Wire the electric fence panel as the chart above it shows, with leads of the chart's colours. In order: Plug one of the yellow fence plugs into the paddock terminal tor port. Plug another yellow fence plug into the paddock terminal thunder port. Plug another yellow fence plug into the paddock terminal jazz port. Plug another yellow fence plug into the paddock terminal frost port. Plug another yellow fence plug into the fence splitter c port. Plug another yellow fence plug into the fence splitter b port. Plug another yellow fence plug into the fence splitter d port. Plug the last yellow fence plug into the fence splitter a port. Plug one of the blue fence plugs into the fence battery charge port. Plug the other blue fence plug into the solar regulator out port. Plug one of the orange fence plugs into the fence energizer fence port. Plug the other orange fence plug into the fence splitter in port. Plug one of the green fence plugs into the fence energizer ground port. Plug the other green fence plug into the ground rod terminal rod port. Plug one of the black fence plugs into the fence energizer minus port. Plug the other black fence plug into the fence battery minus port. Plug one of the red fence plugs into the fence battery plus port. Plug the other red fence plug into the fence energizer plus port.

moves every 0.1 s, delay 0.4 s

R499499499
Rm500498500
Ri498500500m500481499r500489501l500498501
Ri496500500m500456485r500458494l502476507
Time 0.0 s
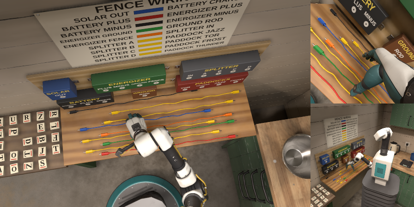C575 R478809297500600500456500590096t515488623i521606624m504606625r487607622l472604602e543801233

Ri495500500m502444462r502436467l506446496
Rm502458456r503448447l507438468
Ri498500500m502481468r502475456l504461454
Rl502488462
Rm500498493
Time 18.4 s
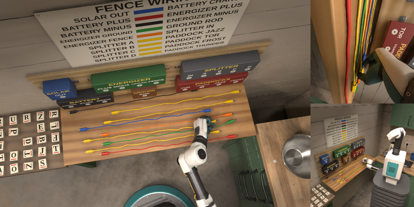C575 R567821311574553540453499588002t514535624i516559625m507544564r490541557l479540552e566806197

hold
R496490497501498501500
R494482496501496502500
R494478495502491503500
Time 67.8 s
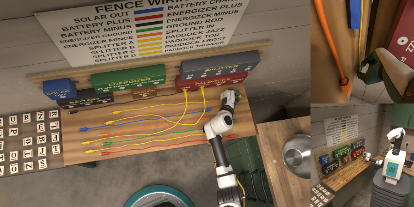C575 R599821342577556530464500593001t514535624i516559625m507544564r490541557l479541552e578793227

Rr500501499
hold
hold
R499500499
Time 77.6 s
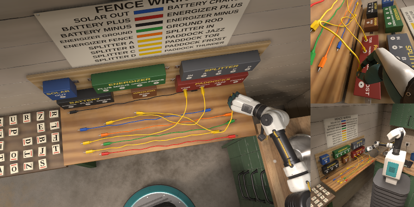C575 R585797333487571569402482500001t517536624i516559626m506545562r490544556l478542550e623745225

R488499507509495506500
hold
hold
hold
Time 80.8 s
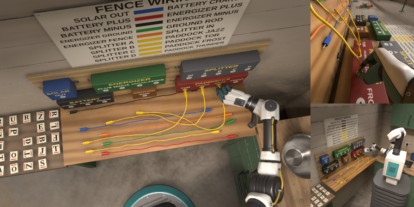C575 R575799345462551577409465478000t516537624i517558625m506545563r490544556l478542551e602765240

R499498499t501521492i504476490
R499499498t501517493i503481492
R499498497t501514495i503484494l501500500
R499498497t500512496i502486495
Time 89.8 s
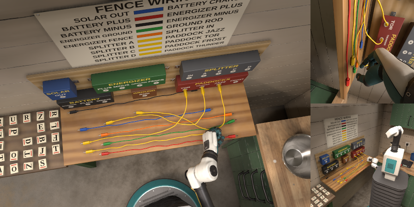C575 R575813296573553542452498587008t515530624i516563626m506544575r490540566l478539560e574805182

hold
R498504500
R498509500
R498510501
R498508503
R497504509
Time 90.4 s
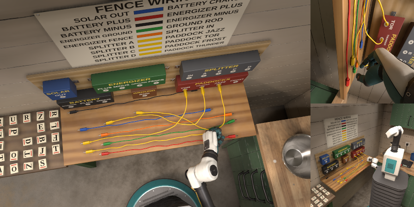C575 R575815296573553542452498587008t515530624i516563626m506544575r490540566l478539560e574805182

R496502513
R494501511
R492503505
R491504500
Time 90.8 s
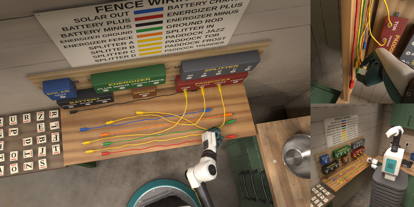C575 R575818297574553542452498587008t515530624i516563626m506544575r490540566l478539560e574805183

R491504497
R494505497
R497506498
R499505500
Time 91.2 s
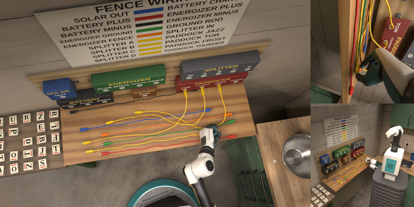C575 R572820300574553542452498588008t515530624i516563626m506544575r490540566l478539560e570806185

R499504500
hold
hold
hold
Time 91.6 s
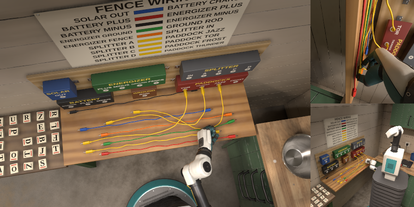C575 R571822299574553542452498587008t515530624i516563626m506544575r490540566l478539560e569806184

Rt501505500i500494500
Ri501494500
R499501500i501493500
Rt501501500i501495499
Rt502509497i502487496m500500499r500500499l501501499
Rt502517495i503480493m500500497r500500497l501500497
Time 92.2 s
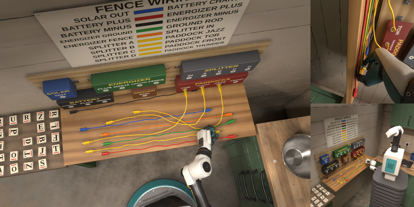C575 R570822299574553542451498587006t514532624i515562626m506544575r490540566l478539560e569806184

Rt503522492i504476490
Rm500500497r500500497l501500497
Rt503520493m500500497r500500497l501501497
Ri497479491m500500497
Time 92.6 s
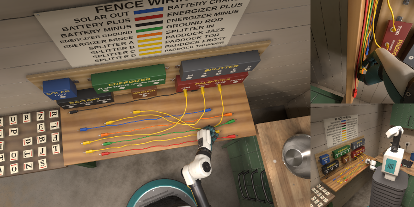C575 R570822299573553542451498587003t514533624i515560626m506544574r490540565l479539559e569806184

Ri495483492m500500497r500500497l500500498
Rt510515495m500500497r500500497l500500498
Ri500482492m500500497l500500498
R501505499t512513496i498485493m500500497r500501498l500501498
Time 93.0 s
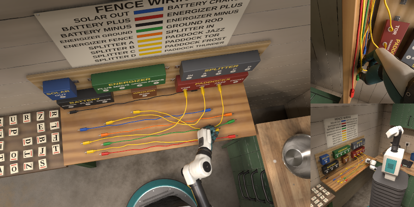C575 R570820300573552543451496587000t506540622i523553625m506544570r490540561l479540555e569806184

R500502499t511511497i496487494m500500497
R502499502498503500500t511510498i497488495r499501499
R505496507499507500500t512510498m500501498r499501499l500501499
R507495510500511500500t512508499i501491497
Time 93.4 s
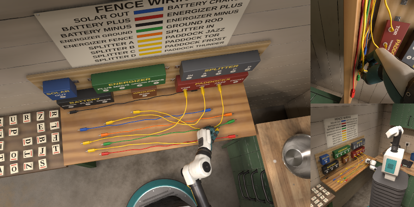C575 R570821300573552543451497587000t505540622i522553625m506544566r490540558l479540553e569806184

R507496509500512500500t510505500i499494499r500502499
R505498506500510499500i500494498m500500501r500501500l500500501
R502499503t507508499m500500502r500500501
Rt505507499i501493498
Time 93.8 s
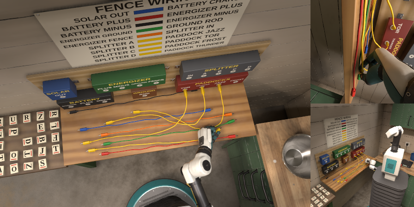C575 R572821301576554537457498590000t506536623i518555625m506544563r490541557l478541551e568807189

R499500500t504503499i500500499m500501503r500498503l500500503
Rt503497499i499506499m500499507r500499506l500499503
Rt502495499i499508499m500499505r500499505l501498506
Ri499508499m500500503
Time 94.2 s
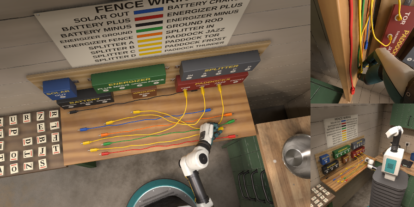C575 R574820303580553528468498595003t512533625i517557626m506545564r490542557l478541552e566807193

Ri499505500m500500502r500500502l501499504
Rt500499500m500500502r500500502
Rm500500502r500500502
R499500499m500500502r500500502
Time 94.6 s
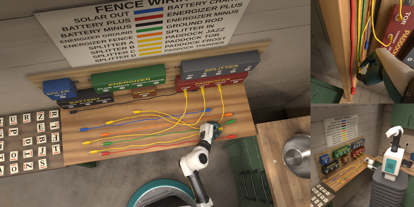C575 R574821303580553528467498595009t515529624i516563625m506544570r490540563l478539557e566807193

R499502499
R499502500
hold
R499499500m500500501
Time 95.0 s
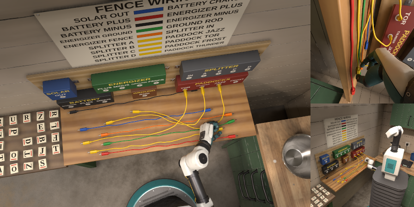C575 R574821303580553529467498595013t515527624i515566625m506544572r490540565l479539559e566807193

hold
hold
hold
hold
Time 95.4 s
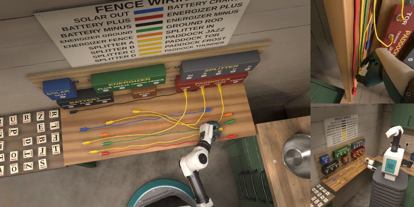C575 R574822303580553529467498595013t515527624i515566625m507544574r490540566l479539560e566807193

hold
hold
R499499499
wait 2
Ri500499500
R499498500i500500501
R499496500t501505499i501495499m500500499r500500499
R499494500500499500500t500501500i500499500m499500500r500499500
R500494499500493500500t501508499i501492498m500500499r500500499l500500499
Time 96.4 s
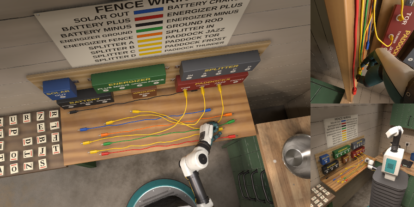C575 R574822303580553529467498595013t515527624i515566625m507544574r490540566l479539560e566807193

R500495496500487500500t500498500i500501500m500500501r500500501l500501500
R501497492500490500500t500505499i500495499m500500499r500501499l500500499
R502499491t499497501i499504501m500500501r500500501l500500501
R500501496
